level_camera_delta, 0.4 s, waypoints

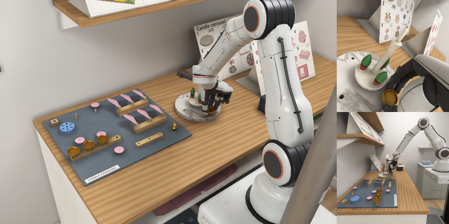R 215 851 1165, 1 100 4, 57 -4 82, 38, tips 22 37 177, 34 95 178, 9 96 178, -14 61 79, -31 59 72. Base. Camera 898, 2 60 80, 100 -4 0

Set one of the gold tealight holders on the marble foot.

R500497500499500500506t500497500i500502500m500503500r500500500l501500500 B501500500
